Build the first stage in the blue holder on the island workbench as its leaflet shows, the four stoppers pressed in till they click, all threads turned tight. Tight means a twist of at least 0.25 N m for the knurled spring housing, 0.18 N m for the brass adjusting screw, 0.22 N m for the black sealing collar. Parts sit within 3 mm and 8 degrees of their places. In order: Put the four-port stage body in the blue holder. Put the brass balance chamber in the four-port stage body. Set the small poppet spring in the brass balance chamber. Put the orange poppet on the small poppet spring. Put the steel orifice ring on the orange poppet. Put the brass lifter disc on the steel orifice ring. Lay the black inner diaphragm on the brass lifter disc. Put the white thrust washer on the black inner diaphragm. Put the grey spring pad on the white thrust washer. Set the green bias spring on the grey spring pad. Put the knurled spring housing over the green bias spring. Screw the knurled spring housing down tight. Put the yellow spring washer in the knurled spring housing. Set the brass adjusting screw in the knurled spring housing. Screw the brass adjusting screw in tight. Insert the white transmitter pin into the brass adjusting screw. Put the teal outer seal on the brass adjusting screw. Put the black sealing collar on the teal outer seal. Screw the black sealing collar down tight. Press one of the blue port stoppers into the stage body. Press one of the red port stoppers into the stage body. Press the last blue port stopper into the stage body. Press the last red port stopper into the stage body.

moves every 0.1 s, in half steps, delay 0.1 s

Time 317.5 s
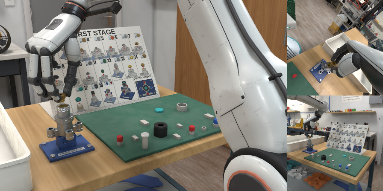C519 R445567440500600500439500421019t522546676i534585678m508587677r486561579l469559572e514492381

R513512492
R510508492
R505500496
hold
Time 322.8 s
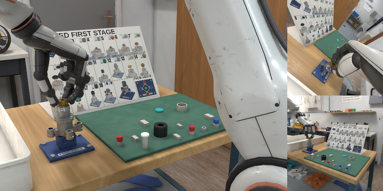C519 R446570439499600501578500563019t522546676i534585678m509587677r486561579l469559572e510482355

R503500499497542498500t501503500i499498500m500499500
R503500499498502499500t500499500i500501500m500501500
R504500498498462499500t500499500i501502500
R503500499497432498500t500498500i500502500m500502500
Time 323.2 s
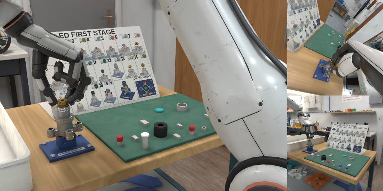C519 R446571439500600501586499551022t522544676i534586678m509588677r486561579l469559572e504486360

R504498498498418496500t500498500i500503500m500502500
R502498497499418497500t500496500i500506500m500505500r500499502l500499502
R502498497500416500500t500495500i500507500m500504500
R504498498502416501500t500497500r500497509l501497507
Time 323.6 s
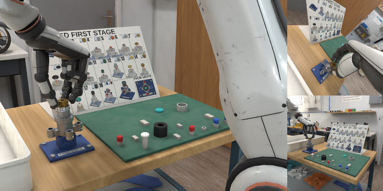C519 R446571439503600499547499588029t522540676i534591678m509592677r486560580l469559573e514480353

R505496496503416499500r500498506l501498504
R503496495503418499500l501498507
R504498498502424501500m500501501r500500503l501499506
R504498498502432501500
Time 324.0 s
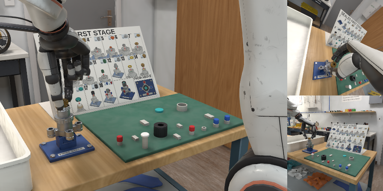C519 R446571439504600502486499599034t521538676i534594678m509593677r486558587l469556580e529475345

R504498498502440501500r500500503
R506496499502446501500r500500503l500500501
R504498501502454501500r500500503
R504498501502462501500r500500503
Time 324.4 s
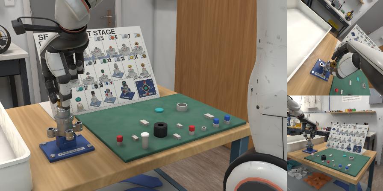C519 R446571439504600504445499584035t521538676i534594678m509595678r486558591l469555584e535474341

R504498501502466501500
R504498501502470501500
R503500499502472501500
R503500499502474501500
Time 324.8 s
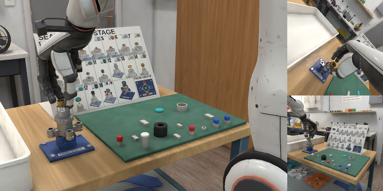C519 R446571439503600507426497567035t521538676i534594678m509595678r486558594l469555584e536474341

R503500499502474501500
R504500498500472500500
R504500498500470500500
R503498499502470501500
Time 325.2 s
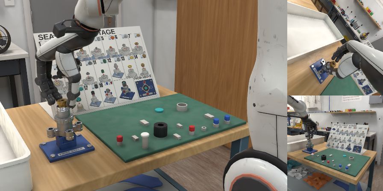C519 R446571439502600509414497550035t521538676i534594678m509595678r486558594l469555584e536474342

R503498499502466501500
R503500499502462501500
R503500499500456500500
R503500499500450500500
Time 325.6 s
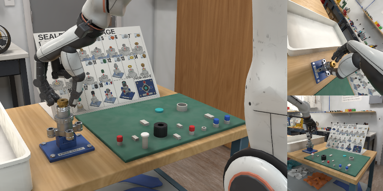C519 R446571439499599511403496525035t521538676i534594678m509595678r486558594l469555584e535475345

R504500501500442500500
R504500501499436502500
R503500502499430502500
R503500502500424500500i500499500m500499500
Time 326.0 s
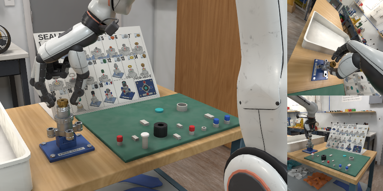C519 R446571439493599511402495480035t522538676i534594678m509595678r486558594l469555584e530477355

R503502502498420499500t500505500i500495500m500494500
R506502502498420499500i500495500
R505502503497436498500i500494500m500494500
R502500501497462498500t500504500
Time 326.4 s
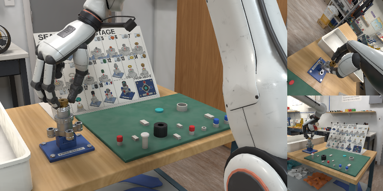C519 R446571439486599507430495429025t522543676i534590678m509589678r486558594l469555584e523484371

R501500498497482498500t500501499i499499499m500498499
R504500498498494496500t500505499i499497499m500498499r500500498l501500499
Rt501509498i499495499m499496498r500500496l501501496
R503500499498500499500r500500496
